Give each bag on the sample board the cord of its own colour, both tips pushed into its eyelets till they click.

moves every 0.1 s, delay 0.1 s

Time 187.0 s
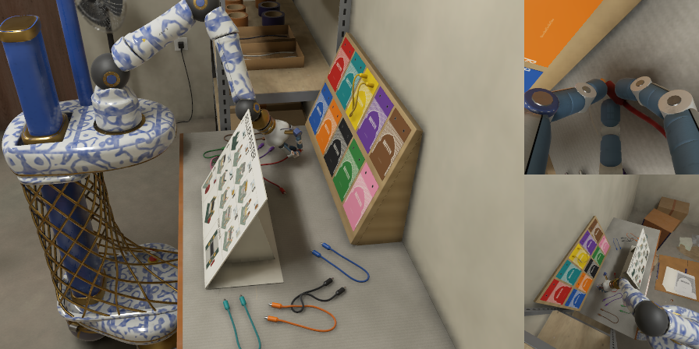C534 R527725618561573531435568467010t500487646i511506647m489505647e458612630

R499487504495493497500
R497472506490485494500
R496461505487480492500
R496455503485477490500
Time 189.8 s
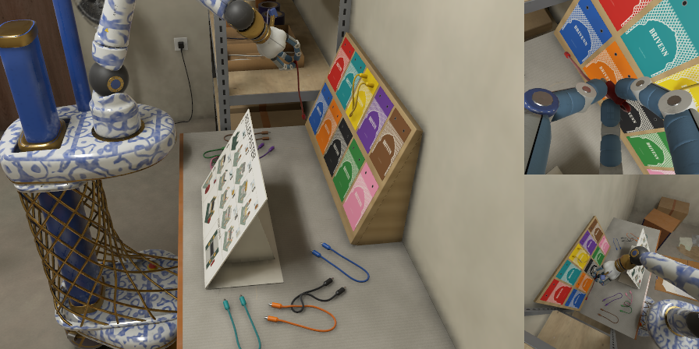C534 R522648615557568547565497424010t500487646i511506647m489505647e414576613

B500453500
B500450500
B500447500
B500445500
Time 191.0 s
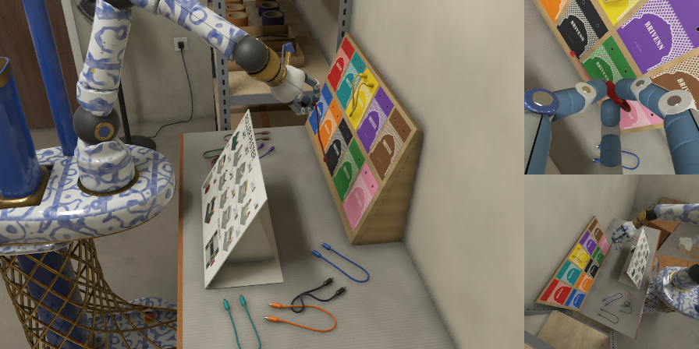C534 R530648549557568547566497424010t500487646i511506647m489505647e423576547

B499475500
B500482500
B500490500
hold
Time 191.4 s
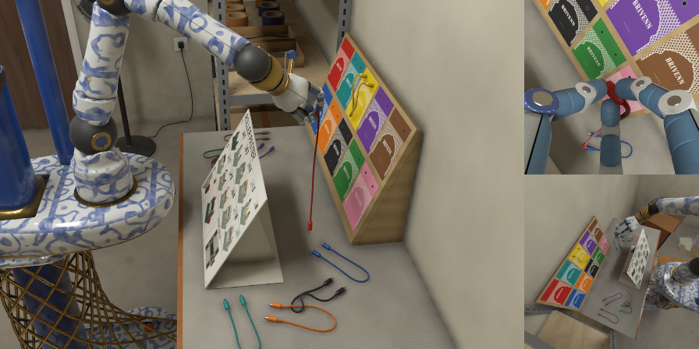C534 R531648539557568547565498424010t500487646i511506647m489505647e424576535

hold
hold
hold
hold
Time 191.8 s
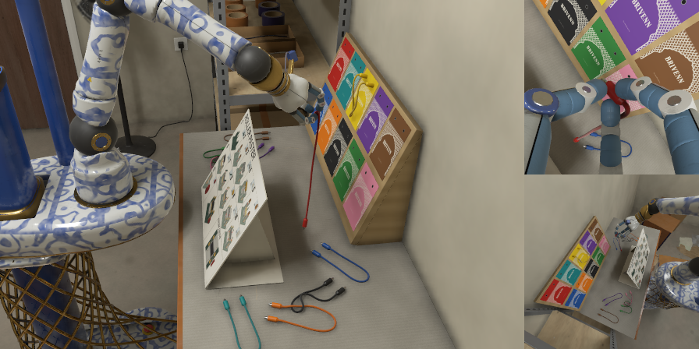C534 R531648539557568547565497424010t500487646i511506647m489505647e424576535

hold
hold
hold
hold
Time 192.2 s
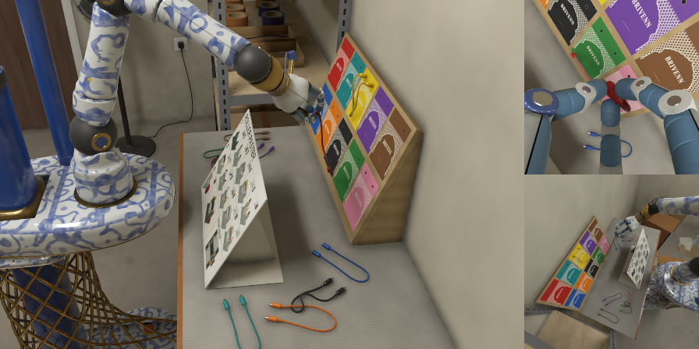C534 R531648539557568547565497424010t500487646i511506647m489505647e424576535

hold
R499499513497497500500
R498499527491493499500
R498498538478483495500
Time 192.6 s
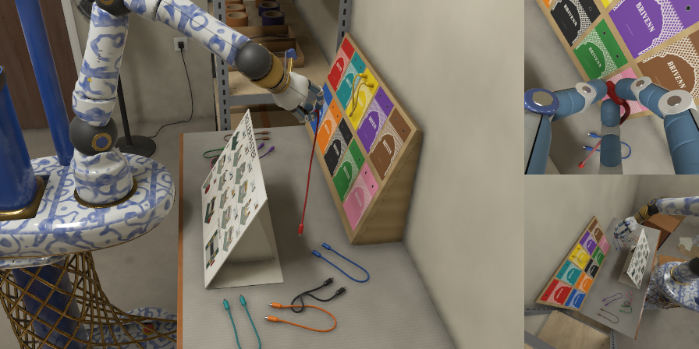C534 R531648543555569546568494427010t500487646i511506647m489505647e423576535

R498498544467474492500
R498498546467473489500
R497498546471475488500
R496498546473476487500
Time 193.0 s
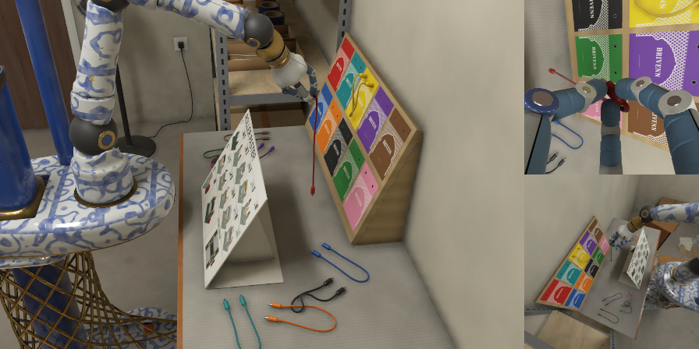C534 R529648562552580531584458467010t500487646i511506647m489505647e419575539

R496499546475477485500
R497499546477476483500
R496499545479476483500e491502516
R496499545481476483500
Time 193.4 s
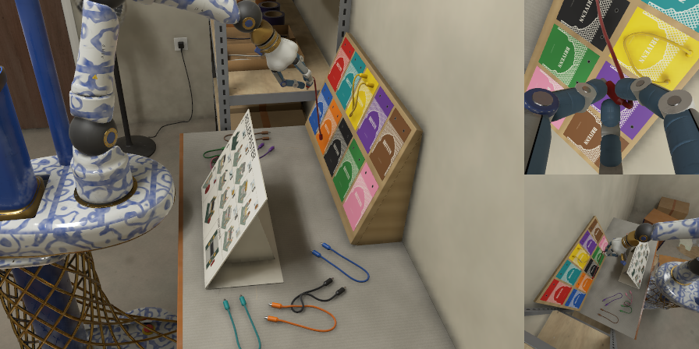C534 R528647582561576523574435518010t500487646i511506647m489505647e415576545

R496499546482475482500
R496500544483474482500
R496500544485474482500
R497500544487474483500
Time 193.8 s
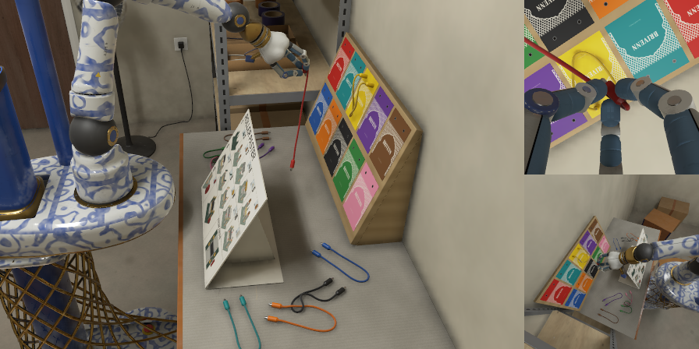C534 R526647602571564529539430560010t500487646i511506647m489505647e413577551

R497500543488473484500
R497500543489473485500
R497499543490473485500
R498499543490472486500
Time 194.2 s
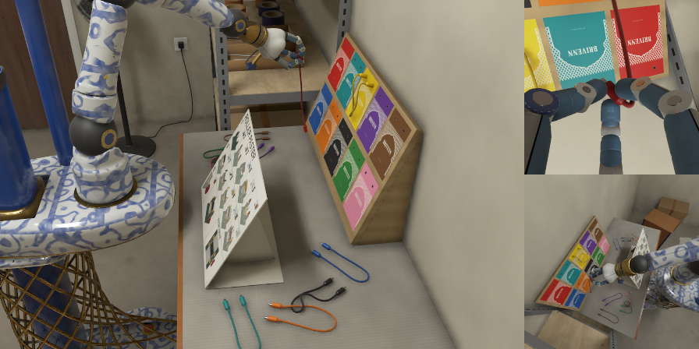C534 R525647623570554547493439579010t500487646i511506647m489505647e419578551

R500500541491473487500
R507499536491474487500
R514500530491475487500
R526500521490477486500
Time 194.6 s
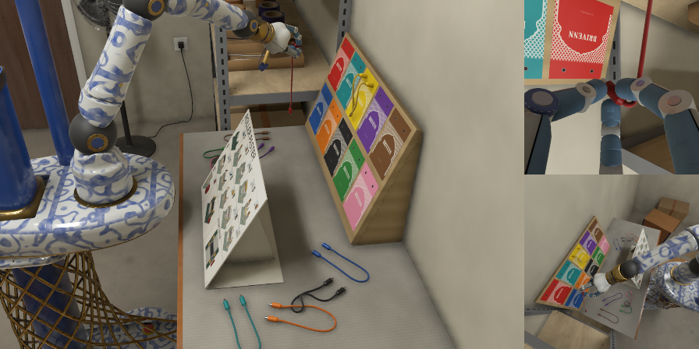C534 R525647641558550565450458576010t500487646i511506647m489505647e435583546

R536500513488478485500
R543501507486480484500
R547502503486482483500
R545505502490489488500
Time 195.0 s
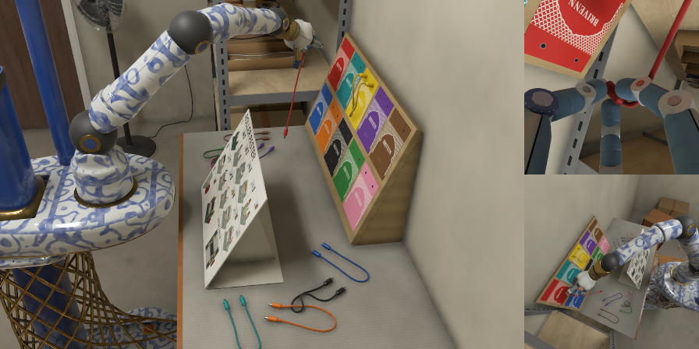C534 R541647648547551571421489560010t500487646i511506647m489505647e460600539

R541508502496496495500
R530508503
R520507501
R510503500
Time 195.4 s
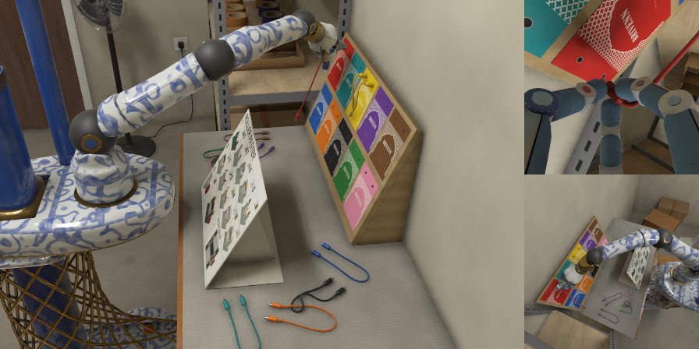C534 R556650649546553572416499555010t500487646i511506647m489505647e472618544

hold
hold
hold
hold
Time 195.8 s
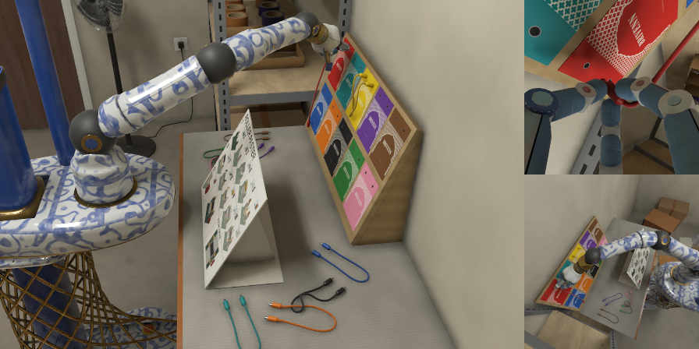C534 R558651649546552572417498555010t500487646i511506647m489505647e473621545

hold
hold
hold
R502501495500499500500
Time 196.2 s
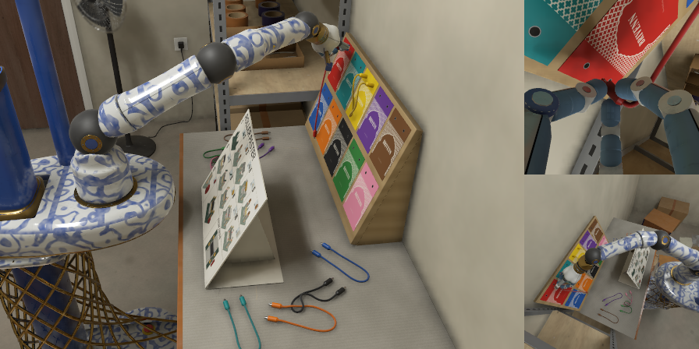C534 R558651649546552572417498555010t500487646i511506647m489505647e473620545

R505502492
R507502494501499500500
R506503497501498500500
R503501499500499500500
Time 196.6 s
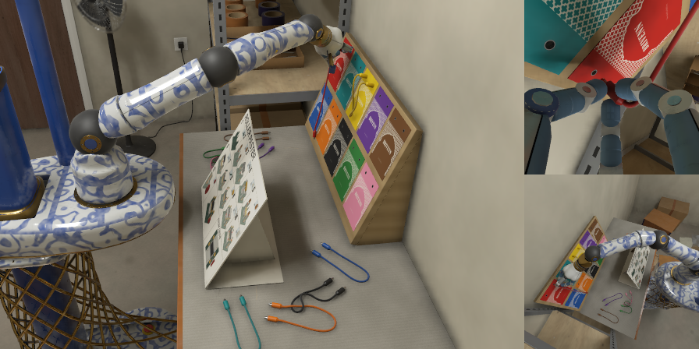C534 R560652647545552573416498554010t500487646i511506647m489505647e474622544

R501500499
hold
hold
hold
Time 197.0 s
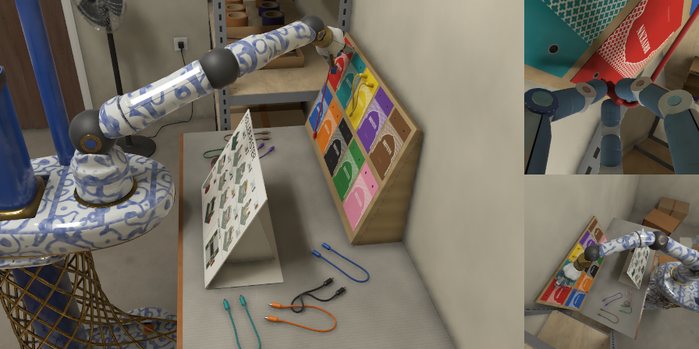C534 R561652647545552573415498553010t500487646i511506647m489505647e474624544

hold
hold
hold
hold
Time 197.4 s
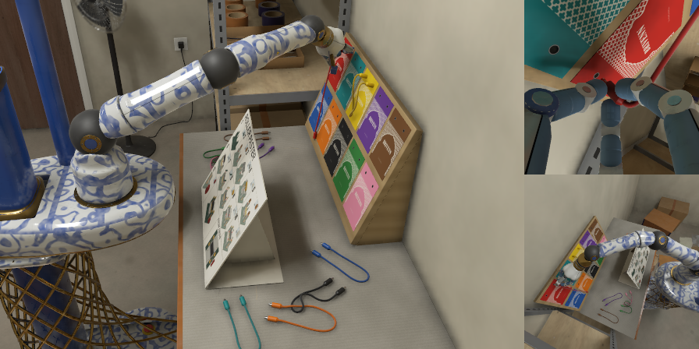C534 R561652647545552573415498553010t500487646i511506647m489505647e474624544

hold
hold
hold
hold
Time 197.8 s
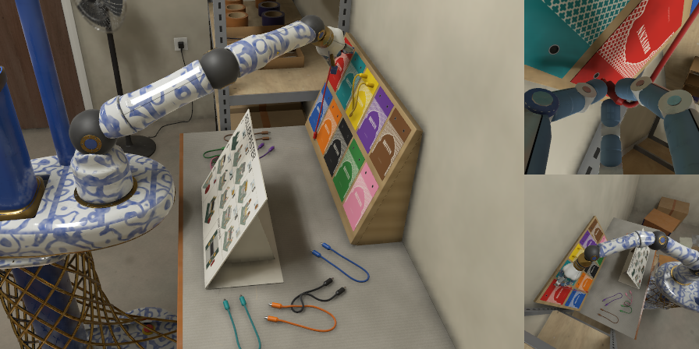C534 R561652647545552573415498553010t500487646i511506647m489505647e474624544

hold
hold
hold
hold
hold
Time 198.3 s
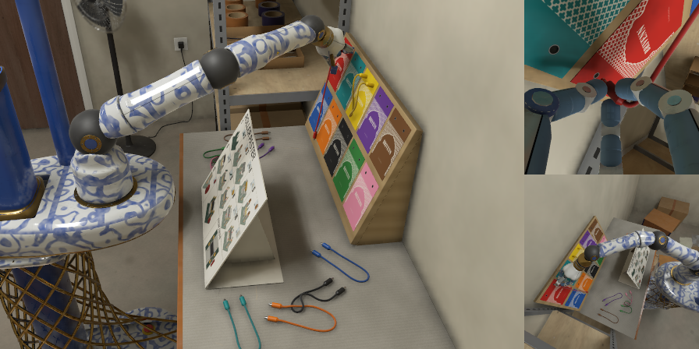C534 R561652647545552573415498553010t500487646i511506647m489505647e474624544

hold
hold
hold
hold
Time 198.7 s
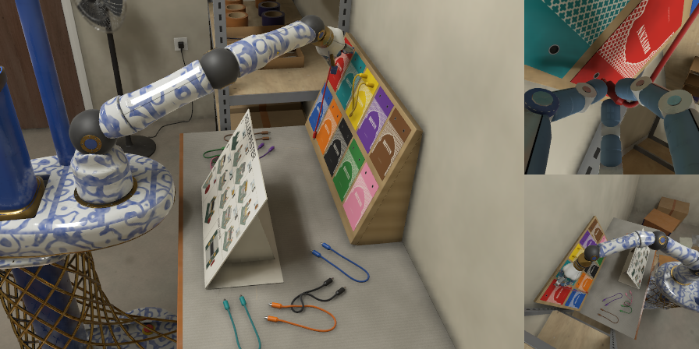C534 R561652647545552573415498553010t500487646i511506647m489505647e474624544

hold
hold
hold
hold
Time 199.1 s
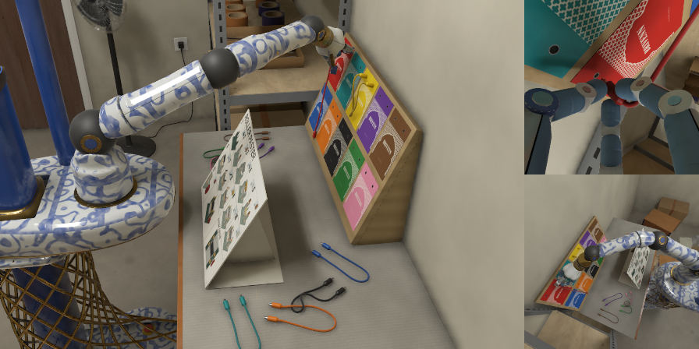C534 R561652647545552573415498553010t500487646i511506647m489505647e474624544

hold
hold
hold
hold
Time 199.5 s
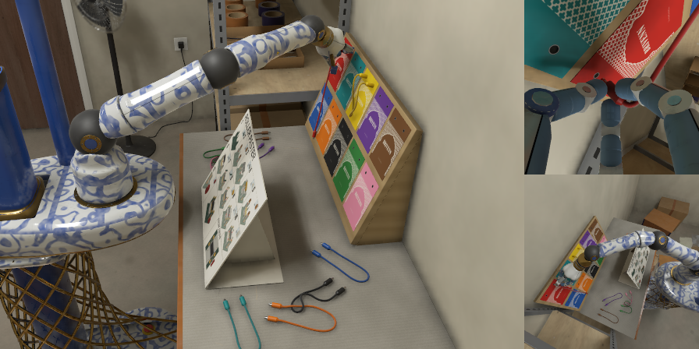C534 R561652647545552573415498553010t500487646i511506647m489505647e474624544

hold
hold
hold
hold
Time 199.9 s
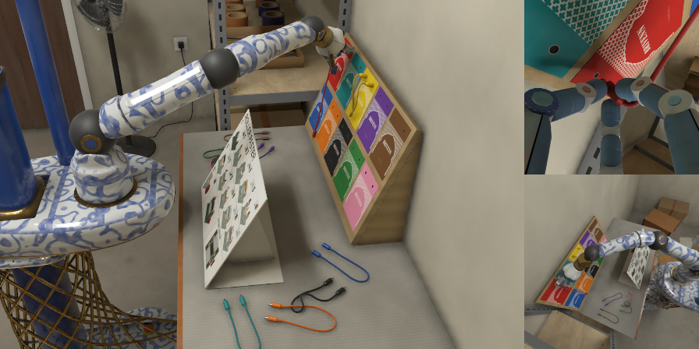C534 R561652647545552573415498553010t500487646i511506647m489505647e474624544

hold
hold
hold
hold
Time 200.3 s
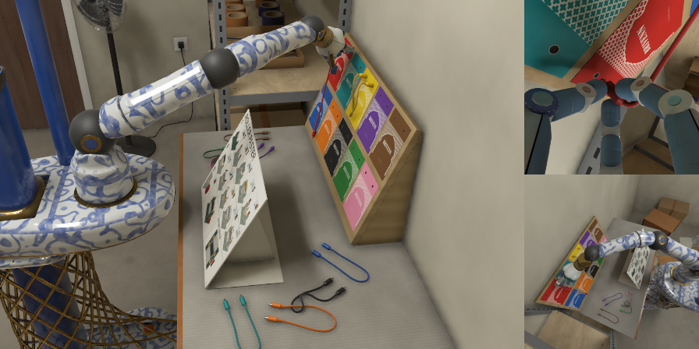C534 R561652647545552573415498553010t500487646i511506647m489505647e474624544

hold
hold
hold
hold
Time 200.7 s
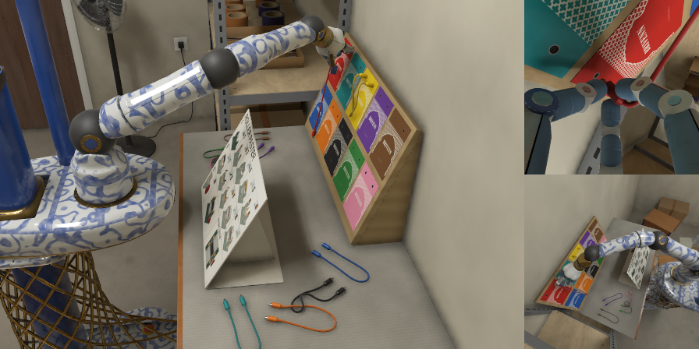C534 R561652647545552573415498553010t500487646i511506647m489505647e474624544

hold
hold
hold
hold
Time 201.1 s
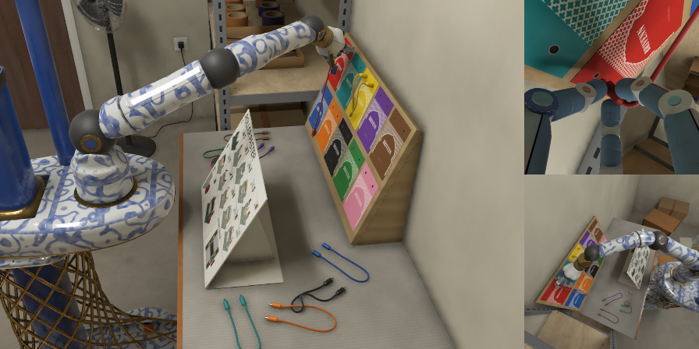C534 R561652647545552573415498553010t500487646i511506647m489505647e474624544

hold
hold
R503500502
R506501504
